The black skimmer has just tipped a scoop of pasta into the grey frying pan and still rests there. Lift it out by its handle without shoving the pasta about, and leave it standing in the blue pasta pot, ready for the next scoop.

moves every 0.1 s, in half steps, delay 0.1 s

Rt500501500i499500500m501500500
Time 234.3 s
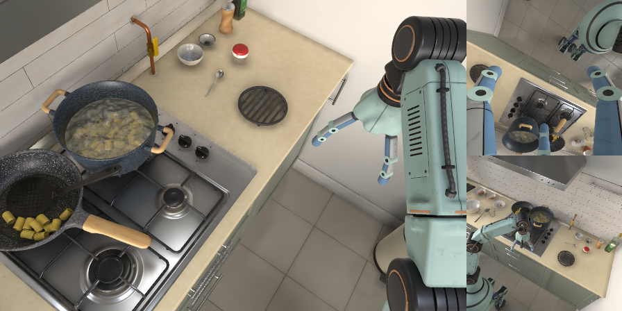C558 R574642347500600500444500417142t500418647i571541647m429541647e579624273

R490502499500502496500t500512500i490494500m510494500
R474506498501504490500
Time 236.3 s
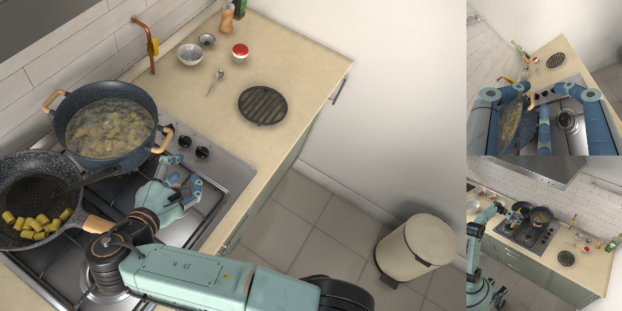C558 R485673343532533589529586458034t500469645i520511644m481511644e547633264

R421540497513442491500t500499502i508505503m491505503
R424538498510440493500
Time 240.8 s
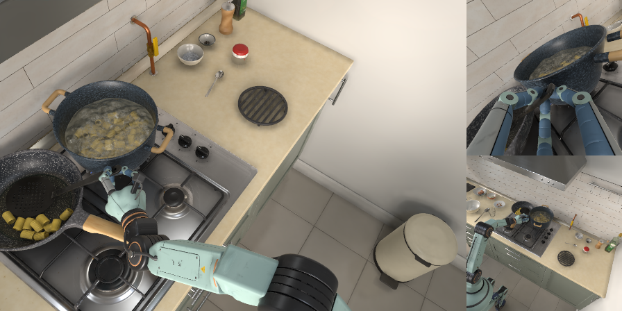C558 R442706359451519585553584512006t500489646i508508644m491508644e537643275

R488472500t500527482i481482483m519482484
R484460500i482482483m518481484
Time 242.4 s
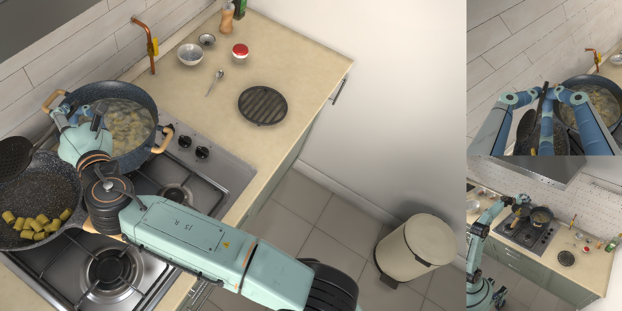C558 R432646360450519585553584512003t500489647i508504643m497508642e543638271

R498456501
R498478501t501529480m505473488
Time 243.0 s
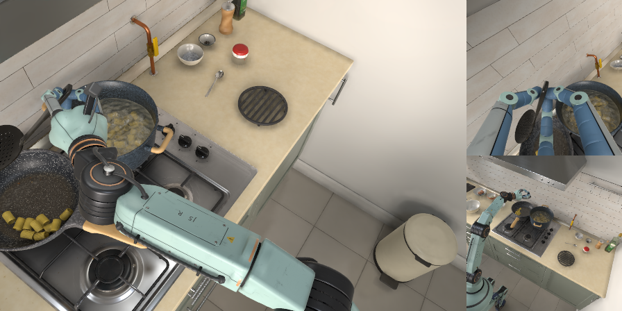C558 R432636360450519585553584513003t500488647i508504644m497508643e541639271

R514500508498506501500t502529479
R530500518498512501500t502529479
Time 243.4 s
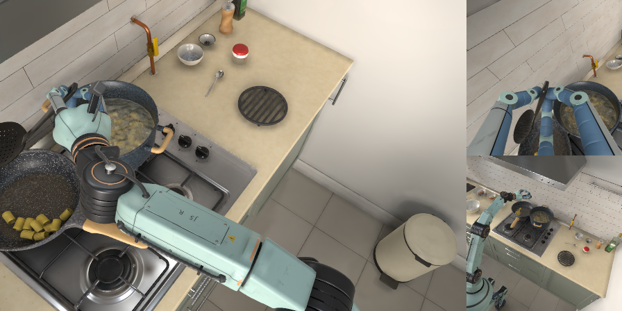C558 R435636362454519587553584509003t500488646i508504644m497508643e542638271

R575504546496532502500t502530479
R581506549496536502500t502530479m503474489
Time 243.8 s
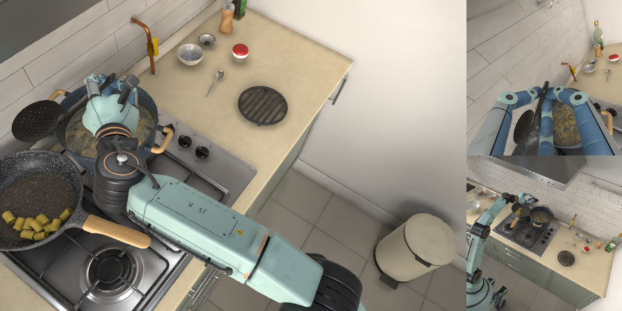C558 R452637372475520595553585496003t500488646i508504644m497508643e544638273

R559538534497540504500t502530478
R544558522497540504500t502530478
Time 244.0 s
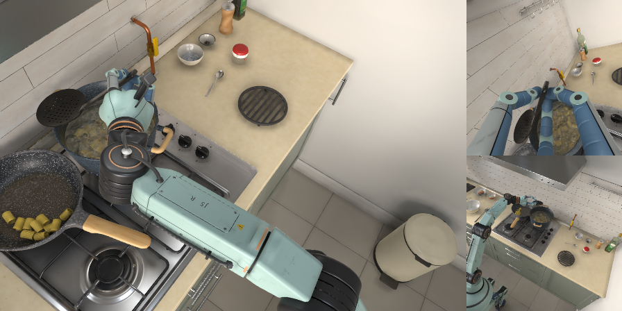C558 R460639377487521597551585488003t500488646i508504644m497508643e543638274

R520578507498536501500t502530478m502475490
R499596494500534500500t502530478
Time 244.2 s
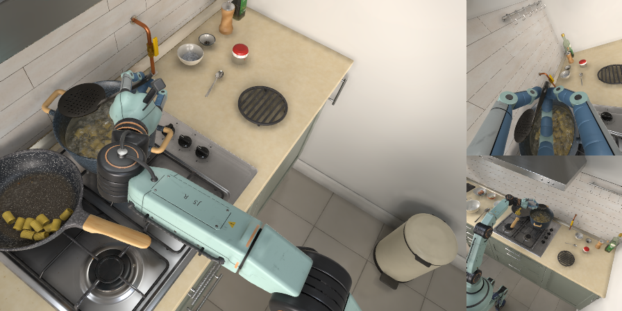C558 R466645380502522597547586480003t500488646i508504644m497508643e540641276

R483604482500530500500t502530478
R475602475500526500500t502530478
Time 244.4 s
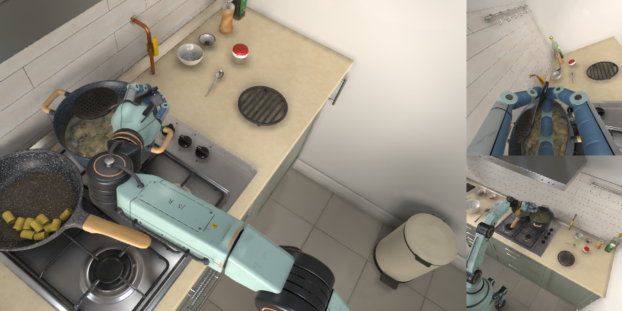C558 R467655379514523596544586474003t500488646i508504644m497508643e535647278

R477592474500520500500t502530478
R484576479501516502500t502531478i485483487m501475491
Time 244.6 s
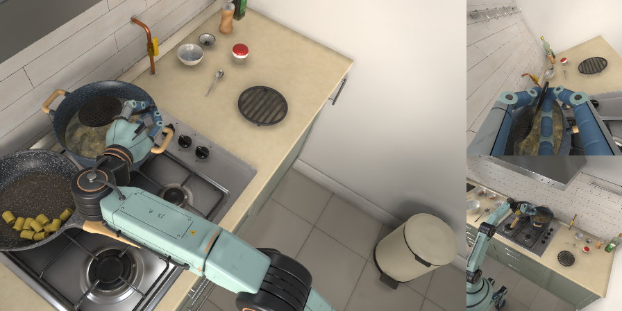C558 R464667377523523595542586469003t500488646i508504644m497508643e528654279

R490568482501512502500t502531478
R495562482501510502500t502531477
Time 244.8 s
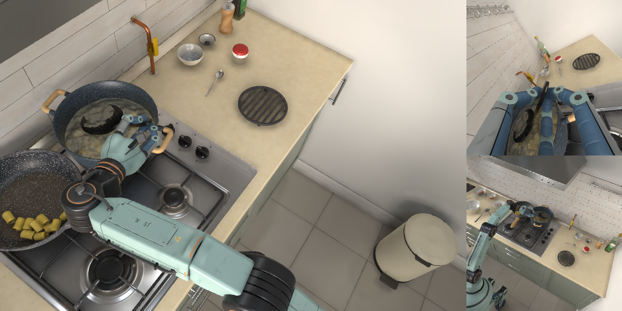C558 R463675374529522593539586467003t500488646i508504644m497508643e524659279

R499560482501508502500t502531477i485483486
R500558484501508502500t502531477i485482486
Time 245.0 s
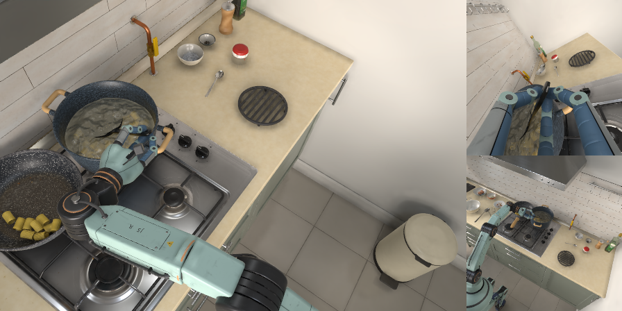C558 R462682372532522592538586466003t500488646i508504644m496507643e522662279

R501546486t502531477m502476491
R500532491500504500500t502531477i486481486
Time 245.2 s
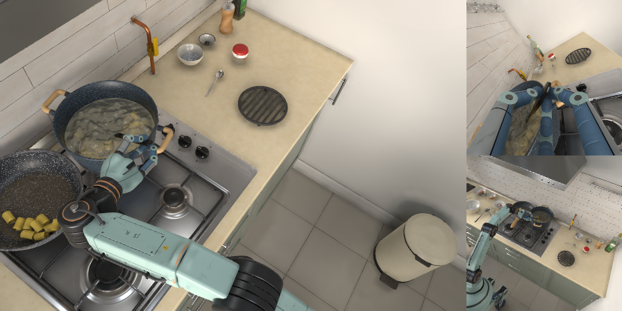C558 R462688370535522591536587466003t500488646i508505644m496507643e520664279

R502516495t502531477m502477491
Rt502531477
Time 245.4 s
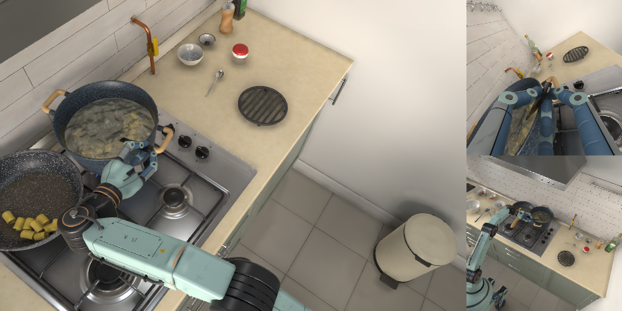C558 R462692369536521591536587465003t500488646i507505644m495507643e519665279

Rt502531477
Rt502531477i487480486
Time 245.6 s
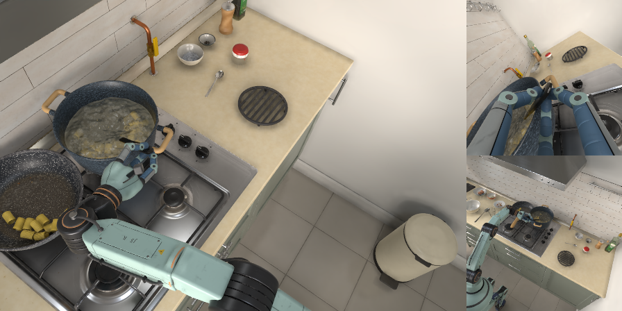C558 R462693369536521591536587465003t500488646i507505644m495507643e519665279

Rt502531477
Rt502531477
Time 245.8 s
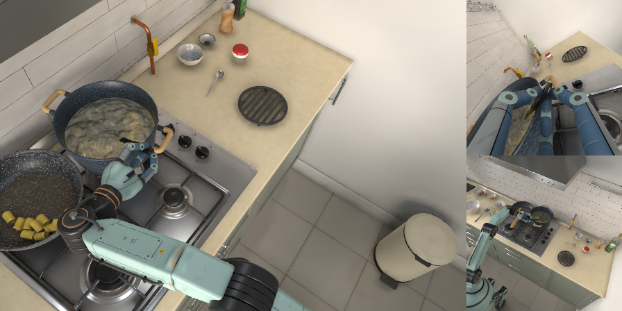C558 R463693369536522591536587465003t500488646i507505644m495507643e519665279

Rt502528480i486484487m504482492
Rt501514492i494493495m503493497
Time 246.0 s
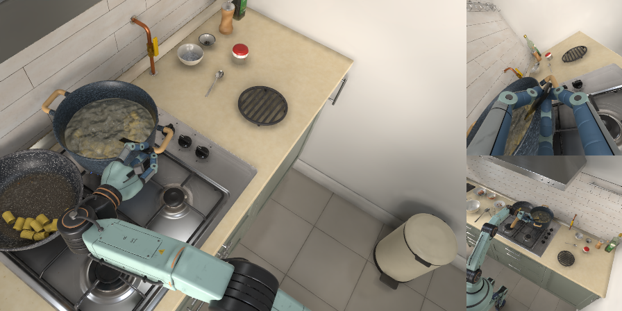C558 R463693369536522591536587465003t500488646i507505644m495507643e519665279

Rt500499500i501500500m499500500
Rt500497500i503501500m498501500
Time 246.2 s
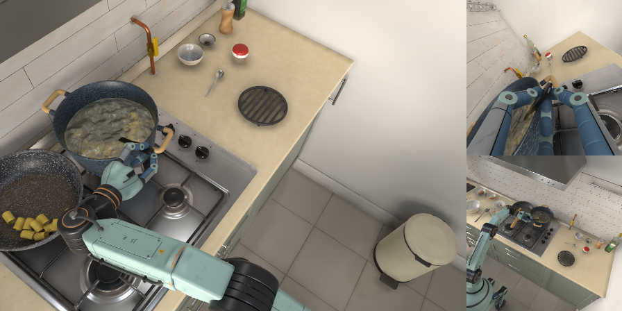C558 R463693369536522591536587465003t500488646i507506644m495507643e519665279

Rt500496500i504501500m496502500
Rt500489499i511505501m488505501
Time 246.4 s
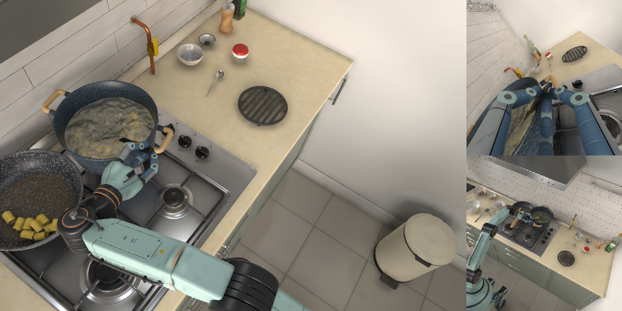C558 R463693369536522591536587465007t500486647i508506644m494508644e519665279

Rt500488500i514506502m484505503
Rt500492500i509505502m488503503
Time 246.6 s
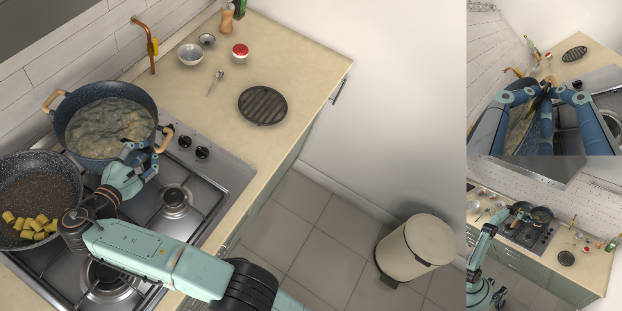C558 R463693369536522591536587465014t500482646i511507644m491510644e519665279

Rt500498501m494501502
R501496490t500501500i501501501
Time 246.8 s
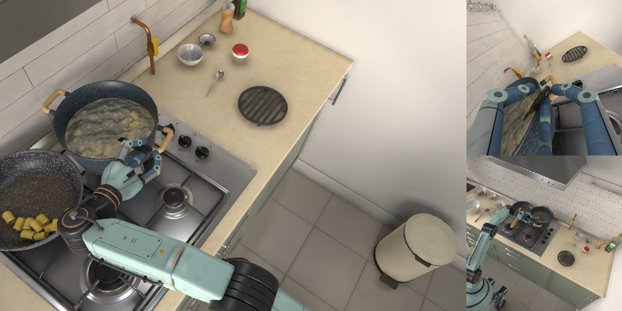C558 R463693369536522591536587465032t500474646i520511645m481512646e519665279

R503488476
R505480459
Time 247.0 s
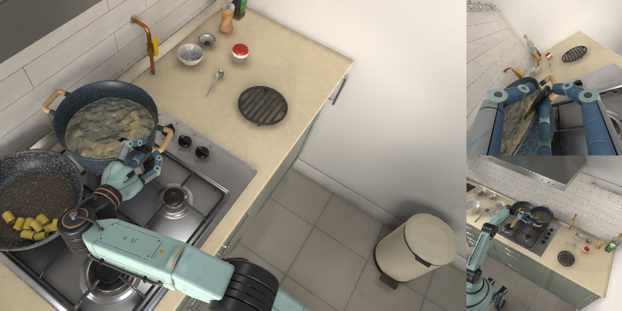C558 R463693368536522591536587465033t500475647i521512646m479513646e519664278

R506472449t500498500i503501500m497501500
R508462443t500486500i513507500m487507500
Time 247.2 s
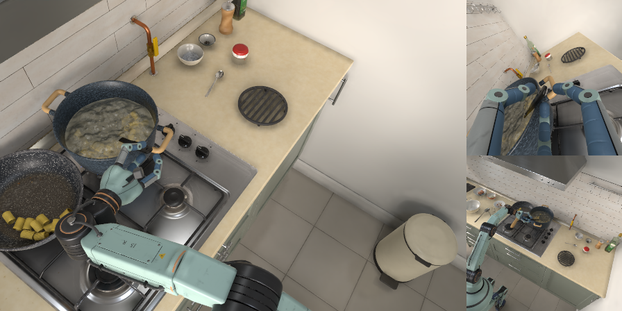C558 R463690364536522591536587465033t500475646i521513646m479513646e521661276

R508452443t500474500i523513500m477513500
R507444442t500465500i530518500m469517500
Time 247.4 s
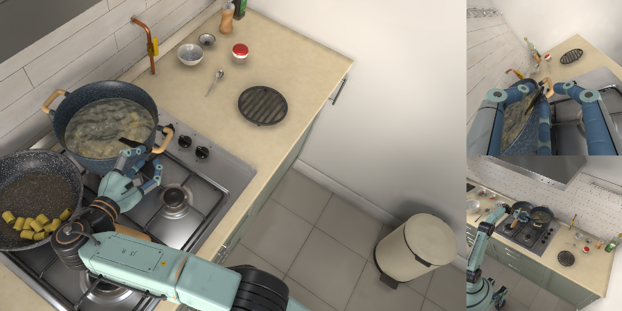C558 R464686358536521591536587465040t500472647i524514646m476514647e523657273

R506442444t500463500i534519500m466519500
R506446451t500469500i530517499m470518499
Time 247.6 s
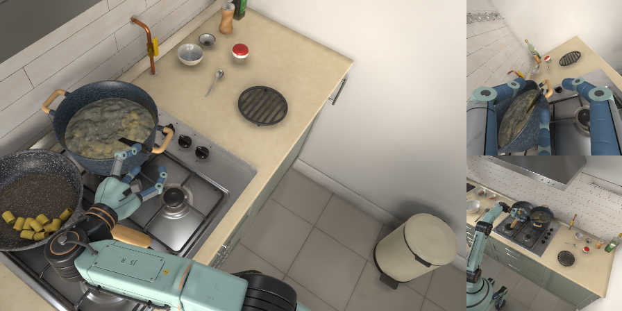C558 R465680351536522591536587465079t500451647i540523647m460523647e525653270

R504458461t500482500m480512499
R502476478t500492500i510506499
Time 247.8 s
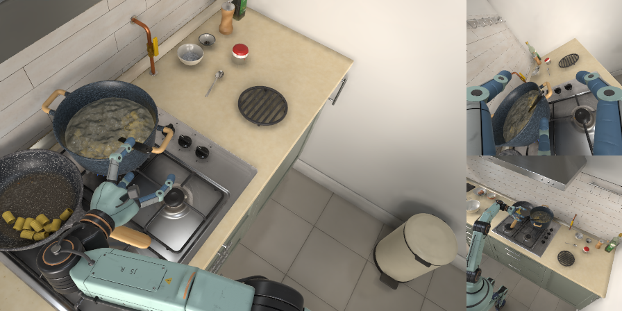C558 R465674346536522591536587465126t500428648i561535648m439535648e527650267

R501492493t500494499
hold
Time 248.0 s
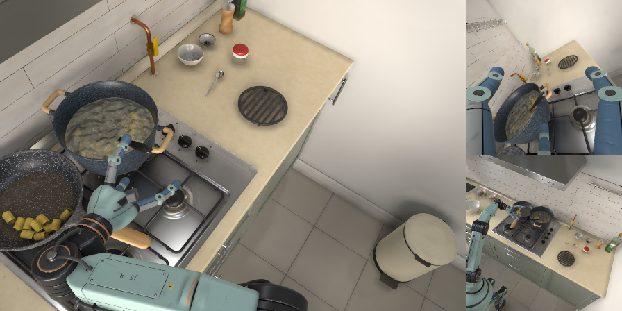C558 R466671343536522591536587465142t500421647i570540646m429541647e527649266

Rt500498499
hold
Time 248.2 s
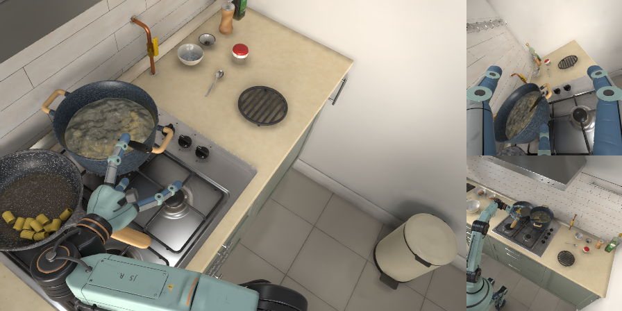C558 R466671343536522591536587465142t500417647i572541646m429541647e527649266

hold
hold
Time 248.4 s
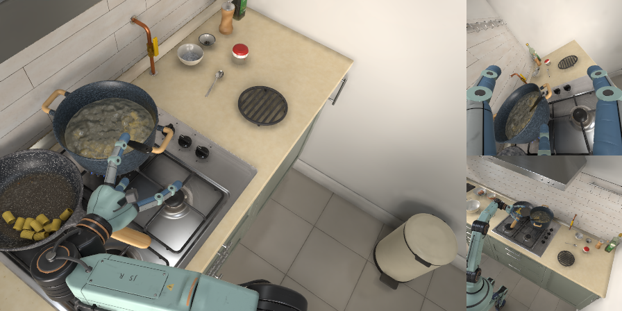C558 R466671343536522591536587465142t500417646i571541647m429541647e527649266

hold
hold
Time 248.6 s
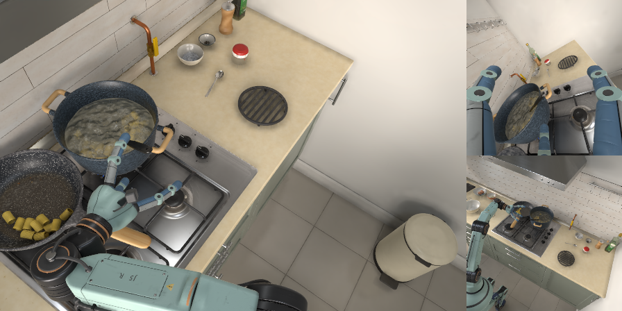C558 R466671343536522591536587465142t500418646i571541647m429541647e527649266

hold
hold
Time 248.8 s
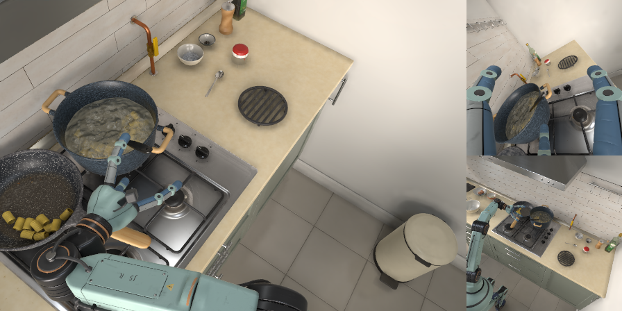C558 R466671343536522591536587465142t500418646i571541647m429541647e527649266

hold
hold
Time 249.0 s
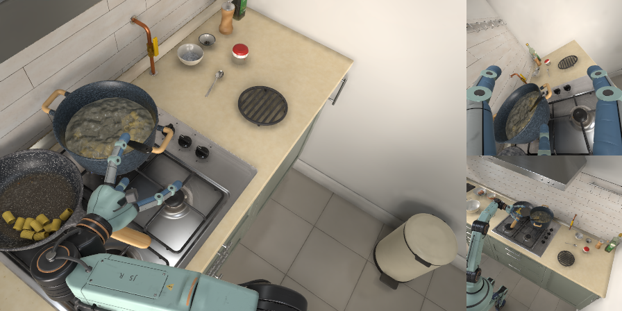C558 R466671343536522591536587465142t500418646i571541647m429541647e527649266

hold
hold
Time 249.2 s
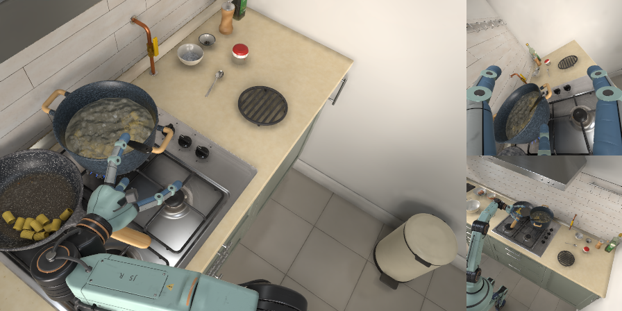C558 R466671343536522591536587465142t500418646i571541647m429541647e527649266

hold
hold
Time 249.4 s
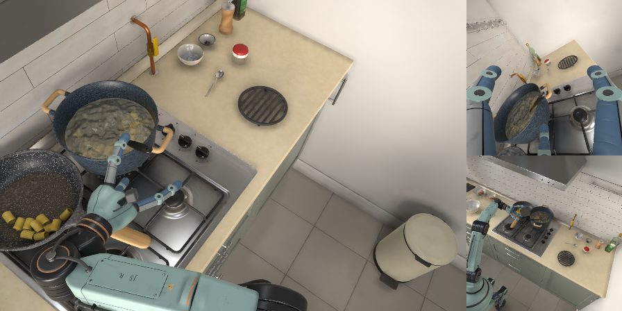C558 R466671343536522591536587465142t500418646i571541647m429541647e527649266

done
